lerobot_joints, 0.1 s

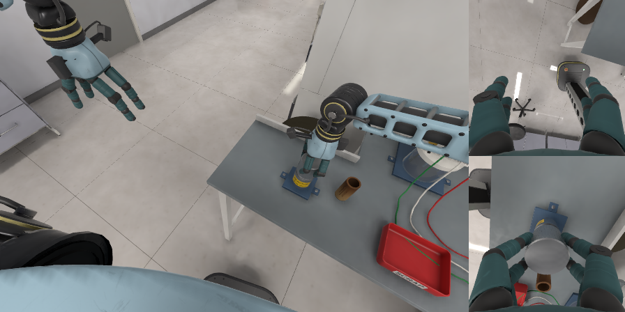R joints 93 27 -107 90 -87 74 -121, 494 -92 119, 0 0 -100, 100 4 0, 38, tips 20 -27 130, 19 28 131, -19 28 130, -19 -27 130. L joints 7 115 2 114 -63 88 -67, 378 389 316, 0 0 -100, 0 -100 0, 112, tips 19 66 131, 19 -66 131, -19 -66 131, -19 66 131. Torso joints 787. Base. Camera 123 22 617, 55 17 -82, 29 -96 0
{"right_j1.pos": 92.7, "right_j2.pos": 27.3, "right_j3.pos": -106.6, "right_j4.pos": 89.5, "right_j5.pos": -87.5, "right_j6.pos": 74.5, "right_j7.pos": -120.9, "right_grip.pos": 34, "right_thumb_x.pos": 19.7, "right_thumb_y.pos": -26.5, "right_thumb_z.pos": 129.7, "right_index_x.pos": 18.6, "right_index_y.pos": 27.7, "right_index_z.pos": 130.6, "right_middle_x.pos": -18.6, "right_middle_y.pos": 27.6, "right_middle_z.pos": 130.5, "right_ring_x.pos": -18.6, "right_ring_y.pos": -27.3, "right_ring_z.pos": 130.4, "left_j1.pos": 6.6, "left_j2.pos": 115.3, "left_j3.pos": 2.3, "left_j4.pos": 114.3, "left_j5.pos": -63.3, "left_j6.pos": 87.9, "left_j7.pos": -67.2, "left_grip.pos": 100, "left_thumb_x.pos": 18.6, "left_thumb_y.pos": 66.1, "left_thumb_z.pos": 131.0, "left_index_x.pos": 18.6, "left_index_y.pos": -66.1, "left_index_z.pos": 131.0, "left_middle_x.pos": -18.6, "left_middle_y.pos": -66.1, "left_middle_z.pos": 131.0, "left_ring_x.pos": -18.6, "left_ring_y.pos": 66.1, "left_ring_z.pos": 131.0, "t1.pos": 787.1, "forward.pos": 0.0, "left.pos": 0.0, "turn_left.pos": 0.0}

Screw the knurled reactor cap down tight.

{"right_j1.pos": 93.1, "right_j2.pos": 27.0, "right_j3.pos": -107.0, "right_j4.pos": 89.4, "right_j5.pos": -87.2, "right_j6.pos": 74.4, "right_j7.pos": -84.3, "right_grip.pos": 21, "right_thumb_x.pos": 18.3, "right_thumb_y.pos": 12.1, "right_thumb_z.pos": 108.0, "right_index_x.pos": 18.6, "right_index_y.pos": -27.4, "right_index_z.pos": 88.2, "right_middle_x.pos": -18.6, "right_middle_y.pos": -27.5, "right_middle_z.pos": 88.6, "right_ring_x.pos": -18.6, "right_ring_y.pos": 27.0, "right_ring_z.pos": 88.3, "left_j1.pos": 6.6, "left_j2.pos": 115.3, "left_j3.pos": 2.3, "left_j4.pos": 114.2, "left_j5.pos": -63.2, "left_j6.pos": 87.9, "left_j7.pos": -67.2, "left_grip.pos": 100, "left_thumb_x.pos": 18.6, "left_thumb_y.pos": 66.1, "left_thumb_z.pos": 131.0, "left_index_x.pos": 18.6, "left_index_y.pos": -66.1, "left_index_z.pos": 131.0, "left_middle_x.pos": -18.6, "left_middle_y.pos": -66.1, "left_middle_z.pos": 131.0, "left_ring_x.pos": -18.6, "left_ring_y.pos": 66.1, "left_ring_z.pos": 131.0, "t1.pos": 786.9, "forward.pos": 0.0, "left.pos": -0.1, "turn_left.pos": 0.0}
